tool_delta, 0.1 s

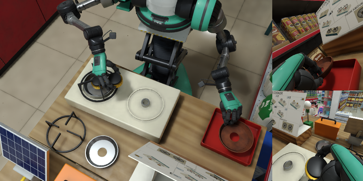R -124 940 608, 52 84 -16, -30 0 -95, 60, tips 15 9 124, 23 83 125, 6 85 126, -10 43 56, -22 42 51. L 372 1069 454, 6 82 -57, -23 56 79, 0, tips 15 -37 123, 23 -50 124, 5 -50 123, -13 -49 122, -27 -49 109. Base. Camera 1150, -3 86 51, 100 3 0

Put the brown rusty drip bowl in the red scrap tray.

R500500499500500500485t500519498i499491499m499491498r500499500l500500500 L493516521500499498500t500484494i496511495m500502499r501503499l500500500 B500500500
